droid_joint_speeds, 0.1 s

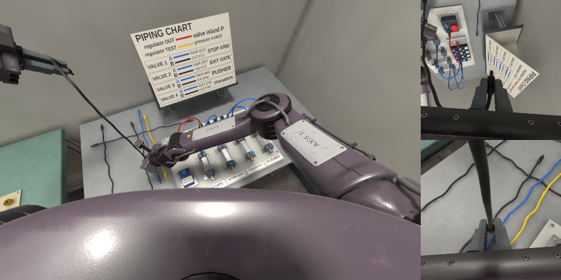R joints 70 -11 -119 78 -16 -24 -85, 360 292 923, 23 65 -73, 94 -34 0, 11. L joints 116 94 -86 104 -80 30 37, 464 391 1307, 47 -51 -72, 88 36 32, 11. Torso joints 873. Base. Head 0 62. Camera 119 6 1565, 47 0 -88, 0 -100 0

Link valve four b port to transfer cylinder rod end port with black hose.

[0.22, 0.52, -0.14, 0.90, 0.15, -0.24, -0.08, 1.00, -0.27, -0.31, -0.14, 0.20, 0.41, -0.05, 0.39, 1.00, 0.000, 0.000, 0.000, 0.00, 0.00, 0.00]
